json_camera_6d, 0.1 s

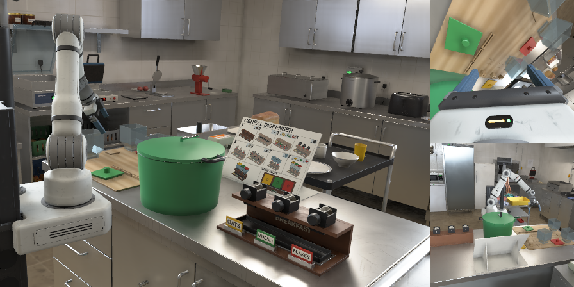R -487 -91 1912, 34 70 63, -9 -64 76, 110. Base. Camera 641, 5 -97 -25
{"arm": {"position": [-0.487, -0.091, 1.912], "rotation": [-0.936, 0.316, 0.157, -0.087, -0.639, 0.764], "gripper": 0.110}, "base": [0.000, 0.000, 0.000]}

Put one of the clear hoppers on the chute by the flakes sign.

{"arm": {"position": [-0.539, -0.091, 1.965], "rotation": [-0.874, 0.486, 0.011, -0.302, -0.561, 0.771], "gripper": 0.110}, "base": [0.000, 0.000, 0.000]}
